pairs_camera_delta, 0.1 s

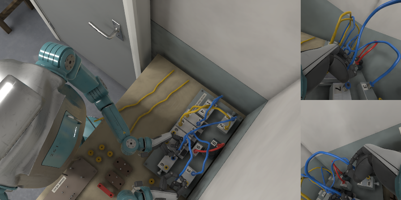R 114 283 1160, 56 -67 48, 81 57 -16, 0, tips 17 38 107, 19 54 109, 6 45 63. L 132 215 1296, 80 58 16, -55 81 -21, 0, tips 18 -36 107, 19 -55 109, 6 -44 74. Base. Camera 1406, -1 -26 -97

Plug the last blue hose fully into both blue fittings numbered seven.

R: position x=+0 y=+0 z=+0 thumb thumb_x=+5 thumb_y=+28 thumb_z=-24 index index_x=+7 index_y=-28 index_z=-25 middle middle_x=+0 middle_y=+0 middle_z=+1 | L: position x=+0 y=+1 z=+3 thumb thumb_x=+2 thumb_y=-15 thumb_z=-9 index index_x=+4 index_y=+15 index_z=-9 middle middle_x=+0 middle_y=+0 middle_z=-3 | base forward=+0 left=+0 turn_left=+0.0
